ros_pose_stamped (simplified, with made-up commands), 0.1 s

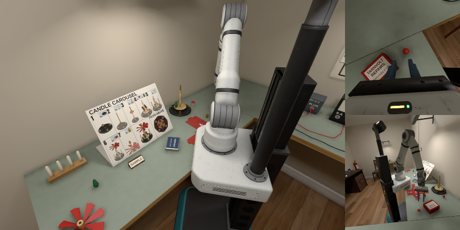R -31 -424 88, -44 -29 -85, -54 84 0, 32. Base. Camera 156 649 725, 15 -80 -58, -98 -18 -1
pose: {position: {x: -0.0310, y: -0.4236, z: 0.0880}, orientation: {x: 0.273, y: -0.922, z: 0.079, w: 0.263}}
gripper: {position: 0.0319}
base: {forward: 0.0000, left: 0.0000, turn_left: 0.000}

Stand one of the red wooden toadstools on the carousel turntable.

pose: {position: {x: -0.0655, y: -0.4334, z: 0.0696}, orientation: {x: 0.272, y: -0.921, z: 0.081, w: 0.265}}
base: {forward: 0.0002, left: 0.0000, turn_left: 0.000}
